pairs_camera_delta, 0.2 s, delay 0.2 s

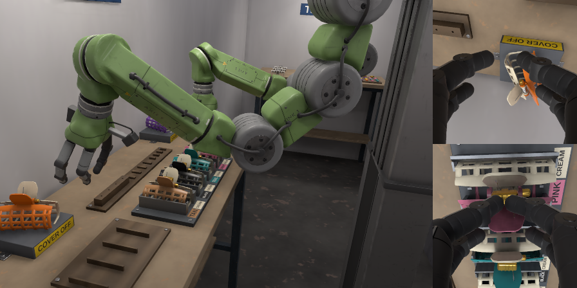R -49 -21 1138, -5 94 35, 96 14 -23, 0, tips 18 -8 146, 18 8 146, -18 29 147, -18 -29 147. L -271 53 719, -34 77 55, -26 49 -83, 20, tips 19 18 147, 18 -18 147, -18 -40 147, -18 41 147. Base. Camera 1333, 4 -94 -35

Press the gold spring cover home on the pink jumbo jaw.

R: position x=+1 y=+12 z=+5 rotation rx=-0.3 ry=+0.1 rz=-0.3 grip=+1 thumb thumb_x=+0 thumb_y=+0 thumb_z=+2 index index_x=+0 index_y=-3 index_z=+2 middle middle_x=+0 middle_y=+0 middle_z=+0 ring ring_x=+0 ring_y=+0 ring_z=+0 | L: position x=-1 y=+0 z=+0 rotation rx=+0.0 ry=+0.0 rz=-0.1 grip=-1 thumb thumb_x=+0 thumb_y=+0 thumb_z=+0 index index_x=+0 index_y=+0 index_z=+0 middle middle_x=+0 middle_y=+0 middle_z=+0 ring ring_x=+0 ring_y=+0 ring_z=+0 | base forward=+0 left=+0 turn_left=+0.0
